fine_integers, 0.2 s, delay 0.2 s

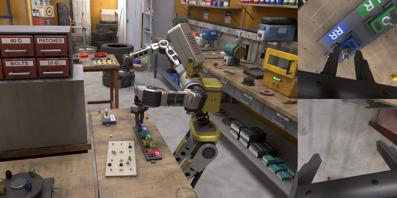R 478 -355 132, 0 0 -100, 75 66 0, 110. L 357 109 61, 0 0 -100, 60 80 0, 29. Base. Camera 307 1503 757, 0 -93 -36, -100 -1 4
47816,-35521,13156,12908,28630,38,11000,35672,10921,6062,10006,29767,22,2868,0,0,0

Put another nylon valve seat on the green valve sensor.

47818,-35518,13159,12907,28629,39,11000,35815,11462,10430,9753,29849,-108,2868,-2,-4,2
